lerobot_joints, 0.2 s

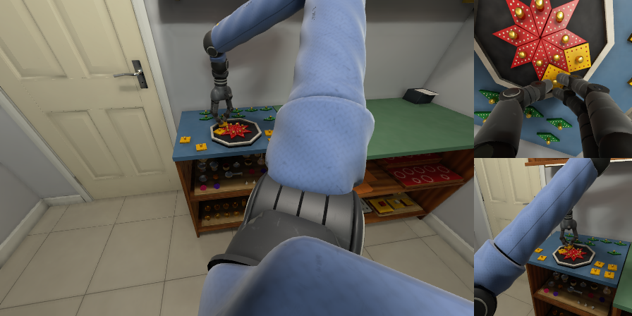R joints -7 126 -20 98 -56 32 43, 541 -821 838, 1 0 -100, 50 86 0, 2, tips 0 -12 177, 15 15 179, -15 9 177. Torso joints 444. Base. Head -64 39. Camera 91 -85 1271, 34 -69 -63, -90 -44 0
{"j1.pos": -7.0, "j2.pos": 126.2, "j3.pos": -20.1, "j4.pos": 97.5, "j5.pos": -56.4, "j6.pos": 31.6, "j7.pos": 43.4, "grip.pos": 1, "thumb_x.pos": 0.0, "thumb_y.pos": -11.9, "thumb_z.pos": 177.1, "index_x.pos": 15.2, "index_y.pos": 15.3, "index_z.pos": 178.6, "middle_x.pos": -15.2, "middle_y.pos": 9.4, "middle_z.pos": 177.4, "t1.pos": 444.1, "forward.pos": 0.0, "left.pos": 0.0, "turn_left.pos": 0.0, "pan.pos": -63.7, "tilt.pos": 39.0}

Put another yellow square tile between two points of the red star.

{"j1.pos": -7.0, "j2.pos": 126.0, "j3.pos": -20.0, "j4.pos": 97.5, "j5.pos": -56.6, "j6.pos": 31.5, "j7.pos": 44.2, "grip.pos": 0, "thumb_x.pos": 0.0, "thumb_y.pos": -9.2, "thumb_z.pos": 175.6, "index_x.pos": 15.2, "index_y.pos": 10.1, "index_z.pos": 176.8, "middle_x.pos": -15.2, "middle_y.pos": 10.0, "middle_z.pos": 177.3, "t1.pos": 444.1, "forward.pos": 0.0, "left.pos": 0.0, "turn_left.pos": 0.0, "pan.pos": -63.7, "tilt.pos": 39.0}
